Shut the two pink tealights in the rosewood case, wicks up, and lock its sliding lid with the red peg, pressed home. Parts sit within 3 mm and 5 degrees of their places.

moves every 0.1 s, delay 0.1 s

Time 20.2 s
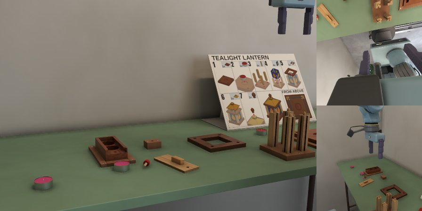C511 R580497458499600500592501540072e642420412

hold
B500502505
B500506517
B500512534
B501517549
B502522560
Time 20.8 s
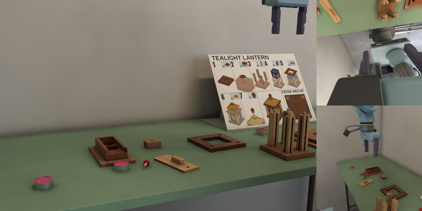C511 R570497449499600500588501548072e636420409

B503524567
B504524568
B505522564
B505518553
B503511542
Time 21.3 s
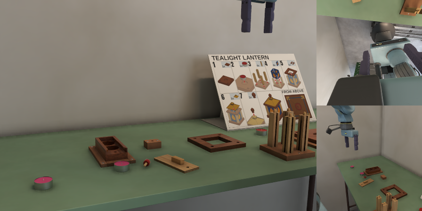C511 R546497423499600500574500568072e620420400

B501503527
hold
hold
hold
hold
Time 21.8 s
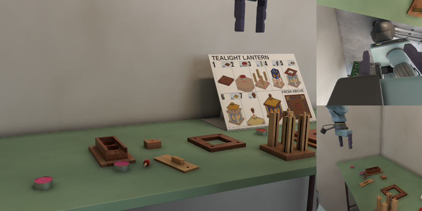C511 R544497418499600500570501571072e619420398

hold
R499500500500500500478
R494503500500498500500
R487507499501495501500
R474513499501491501500
R463518499501488501500
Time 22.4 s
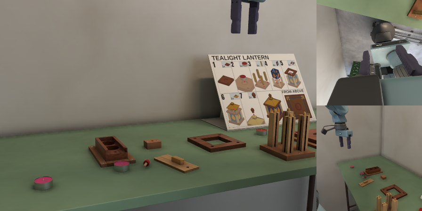C511 R540499417499600501567501575050e613421400

R454524499501485502500
R450526498502483503500
R446528498502482504500
R446530498501482504500
R447530498501482503500
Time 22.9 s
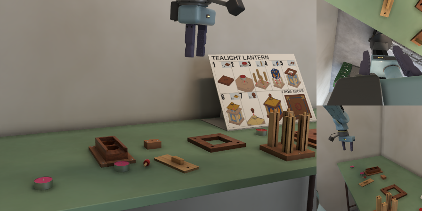C511 R510514416493600502538501593050e587430405

R446531498501482503500
R446531498501483504500
R447532498501483504500
R448533498500482504500
R449533497500483504500
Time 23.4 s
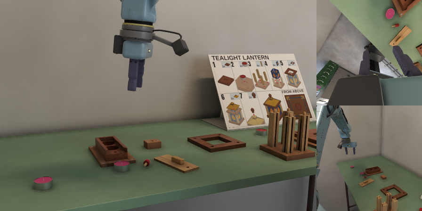C511 R484530415488599501508500600050e562448411

R450534498500484504500
R450537497500483504500
R451539499500484504500
R453540498499485503500
R460541498499487503500
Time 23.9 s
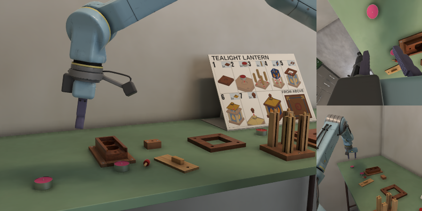C511 R457550414483598496477500597050e541478414

R468540499499489503500
R478535499500493502500
R487526499500496501500
R494515499
R498508501
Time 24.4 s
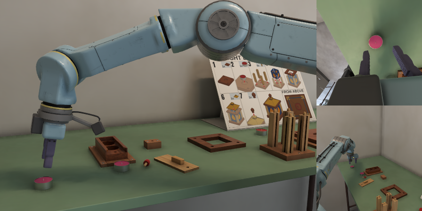C511 R444568413481598492462500593050e533501413

hold
R500500500
hold
hold
hold
R498502498
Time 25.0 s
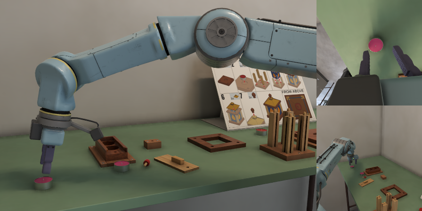C511 R444569413481598492462500593050e533501413

R497505496
R497508496
R499509497500500500495
R499509498
R500507499
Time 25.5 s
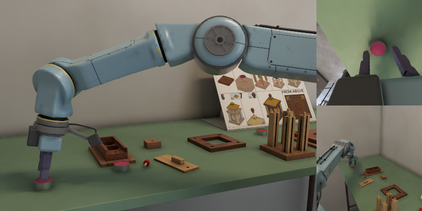C511 R443573411481598492462500593045e532506411

R500506500
R500504501
R499503501
hold
hold
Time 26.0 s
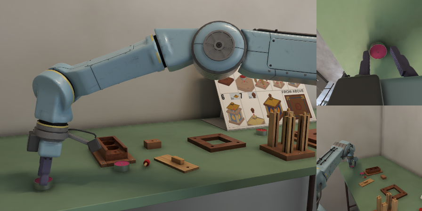C511 R443575411481598492462500593045e532507411

R500499500500500501490
hold
hold
hold
R500501500500500500496
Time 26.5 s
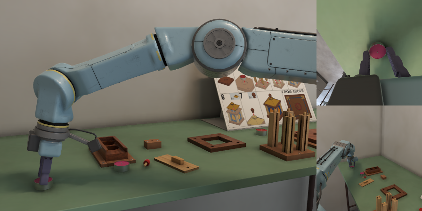C511 R443575411480598492462500593037e532506412

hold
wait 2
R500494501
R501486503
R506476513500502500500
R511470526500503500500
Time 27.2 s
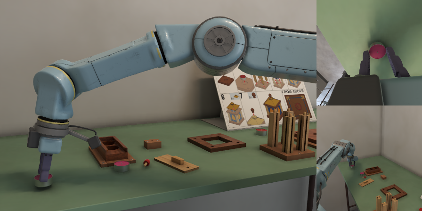C511 R444569414480598492463500593036e533501413

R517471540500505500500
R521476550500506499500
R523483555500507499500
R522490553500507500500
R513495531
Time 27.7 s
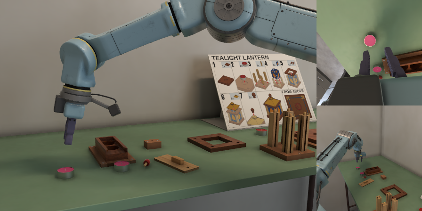C511 R453558437480598494473500596033e542486428

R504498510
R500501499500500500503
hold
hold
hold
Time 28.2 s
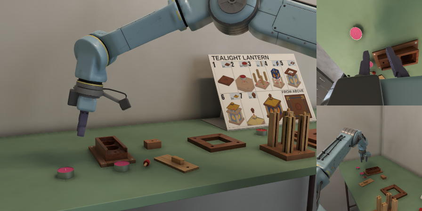C511 R456557443479598494475500597036e543485430

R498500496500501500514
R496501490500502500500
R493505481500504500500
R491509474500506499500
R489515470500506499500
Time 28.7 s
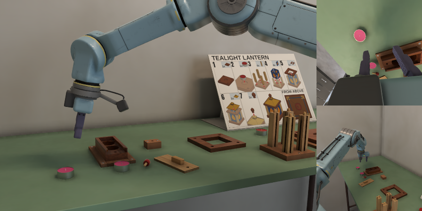C511 R454559437479598495480500598050e541486425

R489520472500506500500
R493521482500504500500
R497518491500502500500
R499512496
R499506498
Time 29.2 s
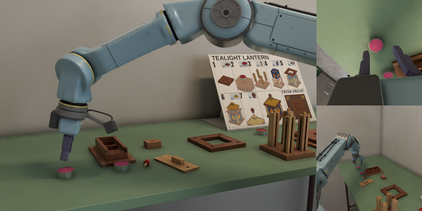C511 R450569426480598497487501599050e537493419

hold
hold
hold
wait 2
R500505500
R500510499501501500495
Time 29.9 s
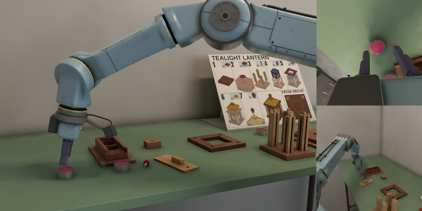C511 R449570426479598497487501599050e537493419

R500512499
R501509500500500500500
R500507501
R500504501
R500502501
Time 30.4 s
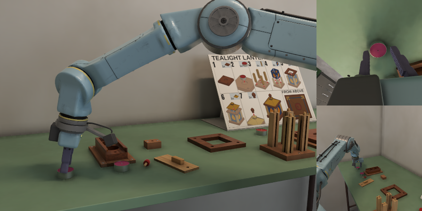C511 R450575426479598497488500599045e536496419

hold
hold
R500500500500500500490
hold
hold
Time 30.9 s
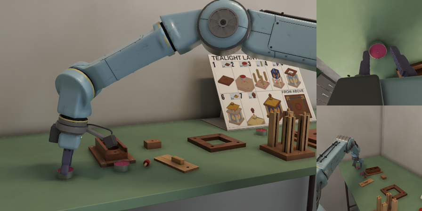C511 R450575426479598497488500599037e536496419

hold
R500500500500500500496
hold
hold
hold
R500494501
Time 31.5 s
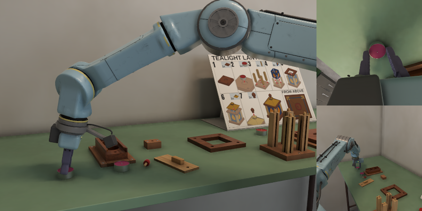C511 R450575426479598497488500599036e536496419

R501486503
R505476512
R510470523
R515472537
R519477548
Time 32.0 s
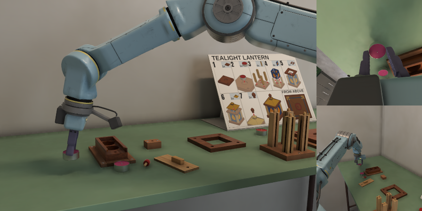C511 R454563436479598498488500599036e540487425

R522485553
R522492553
R521499551
R519504546
R515510535
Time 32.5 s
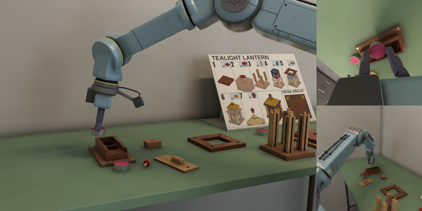C511 R466560467479598497488500599036e549483441

R509513523
R504511511
R501506503
hold
hold
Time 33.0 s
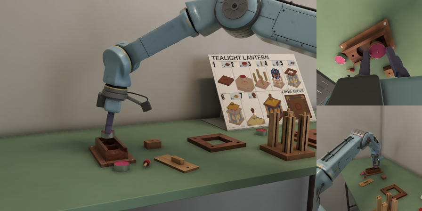C511 R468564471479598498488500599036e550486445

hold
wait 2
R500502501
R499505502
R499508502
R500509501
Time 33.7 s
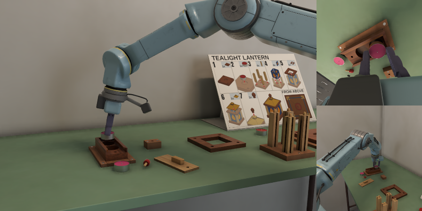C511 R467566472479598498488500599036e549488445

R500508500
R500506500
R500504499
R500502499500500500510
R500501500500500500505
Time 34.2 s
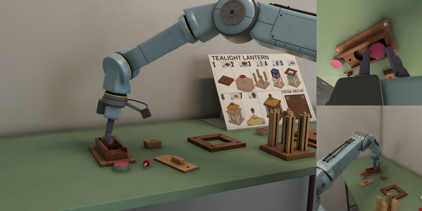C511 R467569471479598498488500599039e549489445

hold
hold
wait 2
R500494498
R502488494500500499500
R507484482500500497500
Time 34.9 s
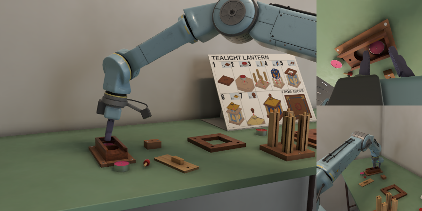C511 R467567471479598498488500599041e549487444

R513485468501500494508
R518490456501499492500
R521497449501499491500
R520505451501500491500
R518510455501500492500
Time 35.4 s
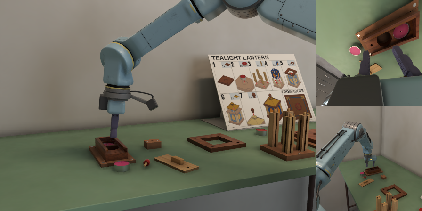C511 R476562450492600499487500599049e550472431

R513516469500500494500
R509517480500500496500
R504513491
R501507496
hold
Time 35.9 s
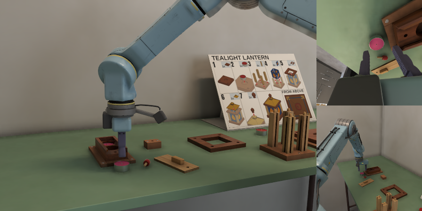C511 R481569437500600500488500599049e548472426

hold
R500500500
hold
hold
R500505500
R500511500500499499495
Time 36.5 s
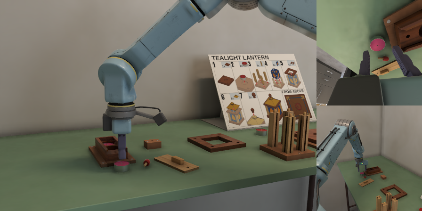C511 R481570437500600500488500599049e547473426

R500512500
R500510500
R500506501
R500504501
R500502501
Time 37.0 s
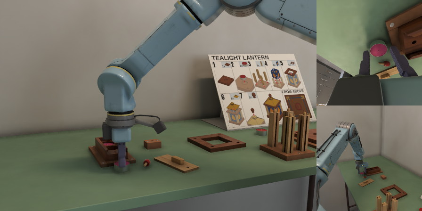C511 R481575437501600500487500599044e546476426

R500501501
R500501501500500500490
hold
hold
hold
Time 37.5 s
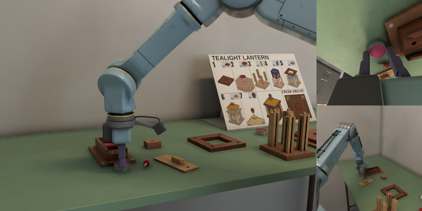C511 R481576438501600500487500599036e546476427

hold
R500500500500500500497
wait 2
R500495500
R500488501
R498479507
R494472514500499500500
R490473525500497500500
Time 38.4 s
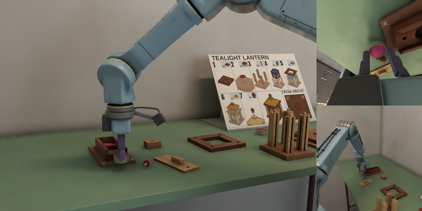C511 R479565442500600500485500599036e548473427

R487478534500496500500
R486488538500496500500
R486496536500496500500
R489505528500497500500
R493510517
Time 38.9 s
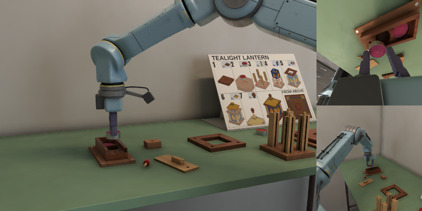C511 R473562459501600500479500598036e546483435

R497508508
R499505503
hold
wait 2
R500500500
hold
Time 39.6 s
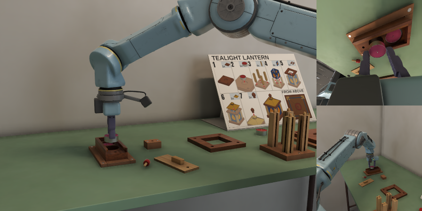C511 R472564461500600500479500598036e545487436

hold
R500502500
R500504501
R500508501
R500510500
R500511499
R500510500
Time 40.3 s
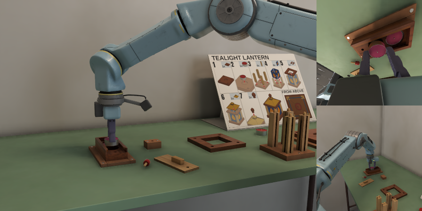C511 R472568461501600500479500598036e544489437

R500509500
R500507500
R500505500
R500503500500499500505
hold
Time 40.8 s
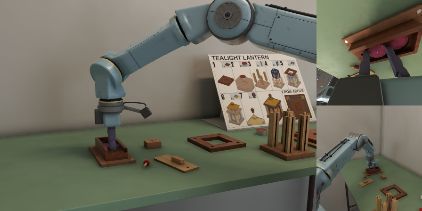C511 R472572461500600500478500598039e544491437

R500500500500500500500
hold
hold
hold
R500495500
R501488500500501500500
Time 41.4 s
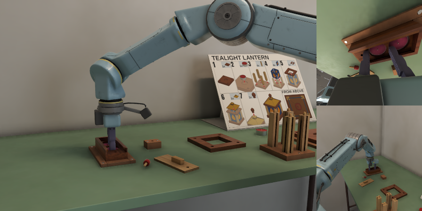C511 R472570461500600500479500598041e544491437

R508482497500507500500
R518479495500514500500
R528483492500521500500
R535490490500527500486
R539495488500530500500
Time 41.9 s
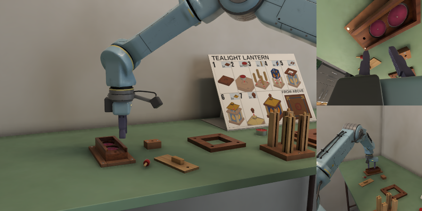C511 R483563458500600500509500600041e551473435

R540497488500531500500
R538501488500531499500
R539504488500531499500
R536507489500528500500
R533509490500526500500
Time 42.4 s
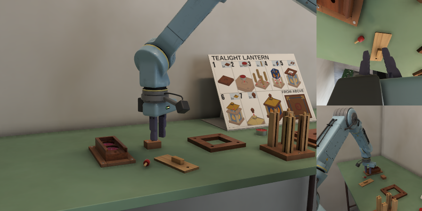C511 R505564451499600500563501578027e559457428

R525512493500520499500
R517513495500513499500
R508511497500506500500
R503506499500502500500
hold
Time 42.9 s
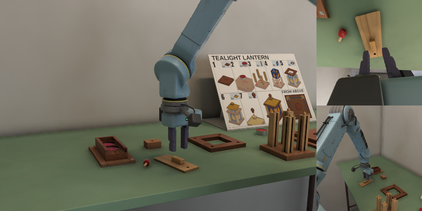C511 R513570449500600500578500562027e560456426

R500501500
hold
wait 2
R499506500
R498512500500500500495
R498514500
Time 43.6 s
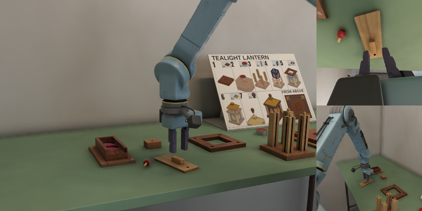C511 R513572449500600500578500562027e558458426

R500511500
R501507501
R501505501
R501503501
R501501501
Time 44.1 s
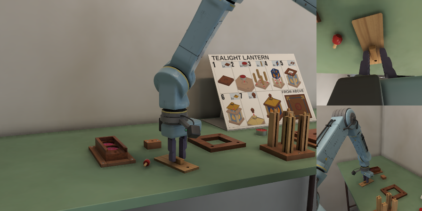C511 R513576449500600500578500562022e557460427

hold
hold
R500500500500500500486
hold
hold
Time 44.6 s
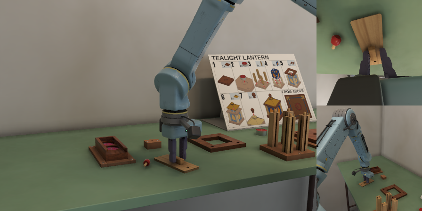C511 R513576450500600500578500562013e557460427

hold
hold
hold
R500500500500500500490
hold
hold
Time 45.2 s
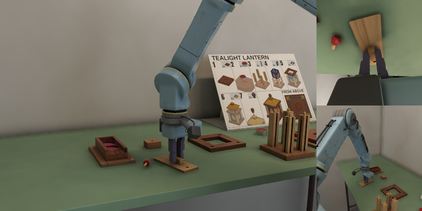C511 R513576450500600500578500562012e557460427

hold
hold
R500494499
R498487498
R488479492500503500500
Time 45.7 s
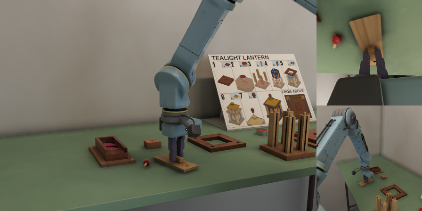C511 R512573449500600500579500562012e558459426

R476474485500507500500
R464477477500510500500
R457486474500512500500
R453496476500512500500
R454502480500511500500
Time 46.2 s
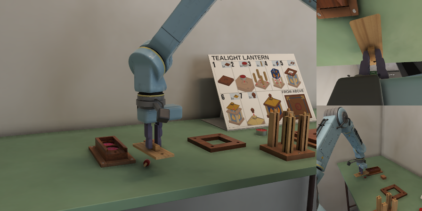C511 R493564438500600500589500547012e551461414

R465509490500509500500
R477513498500506500500
R487510503
R495505503
R500502502
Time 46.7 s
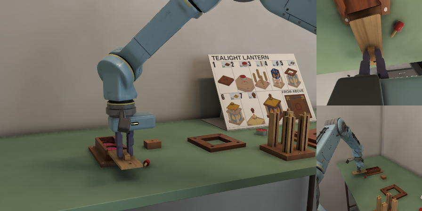C511 R481569436500600500592500538012e544472413

hold
hold
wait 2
R498500503
R497500506
R498501506499500499500
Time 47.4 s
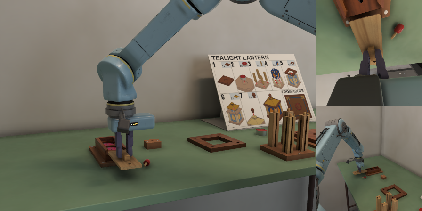C511 R481569437500600500592500538012e544472414

R499502504
R499502502
R499502501
R499501502
R499501504
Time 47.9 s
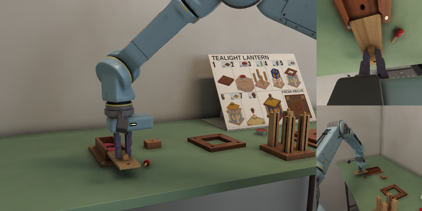C511 R480570438501600499592500538012e543474415

R499500505
R498500505
R498500504
hold
hold
